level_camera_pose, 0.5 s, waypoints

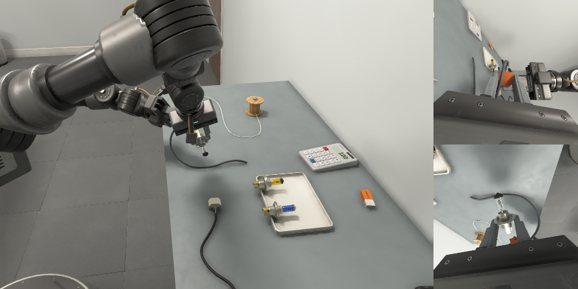R -43 504 813, 13 89 44, -95 25 -21, 33. L -79 486 881, 87 2 -48, -28 -80 -54, 29. Camera 616, 0 54 84, 100 -1 0
R489626453513589544405525479033 L480622470587502452472420446029

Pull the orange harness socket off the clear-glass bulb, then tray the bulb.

R509625443512595528414525455027 L481624470584528453476442423018
